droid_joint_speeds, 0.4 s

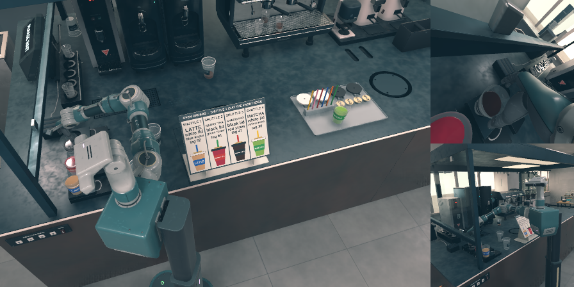R joints 101 65 -120 83 62 -47 64, 621 -444 164, 1 0 -100, 87 -48 1, 92, tips 15 -7 124, 24 101 126, 7 99 126, -10 42 57, -22 40 53. Torso joints 847. Base. Camera -333 479 1438, 14 -63 -77, -98 -22 0

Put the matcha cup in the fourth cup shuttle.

[0.39, 0.17, 0.17, 0.15, 0.23, -0.45, -0.36, 0.00, 0.000, 0.001, -0.001, 0.000, 0.006, -0.002, 0.000, 0.005, 0.000, 0.000, -0.004, 0.014, 0.002, -0.001, 0.009, 0.001, 0.000, 0.000, 0.000]
